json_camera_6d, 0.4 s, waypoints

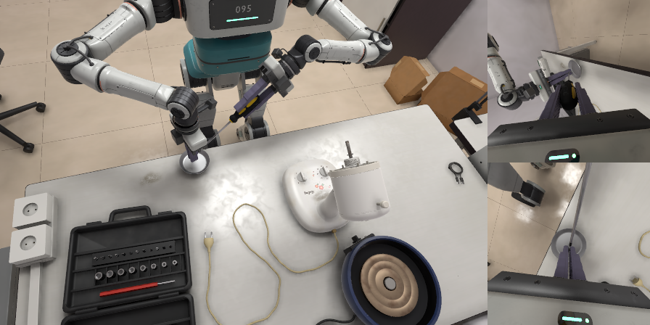R -163 -20 900, -7 48 88, 56 74 -36, 4. L -4 -159 858, -73 65 20, 48 30 82, 33. Camera 845, 7 -48 -88
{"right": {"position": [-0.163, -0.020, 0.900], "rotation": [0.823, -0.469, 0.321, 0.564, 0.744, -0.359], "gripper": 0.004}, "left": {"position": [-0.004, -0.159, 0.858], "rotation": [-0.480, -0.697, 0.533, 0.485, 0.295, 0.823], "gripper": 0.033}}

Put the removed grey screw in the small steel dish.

{"right": {"position": [-0.166, -0.007, 0.923], "rotation": [0.823, -0.467, 0.323, 0.564, 0.744, -0.360], "gripper": 0.000}, "left": {"position": [0.007, -0.169, 0.855], "rotation": [-0.477, -0.698, 0.534, 0.486, 0.296, 0.822], "gripper": 0.000}}
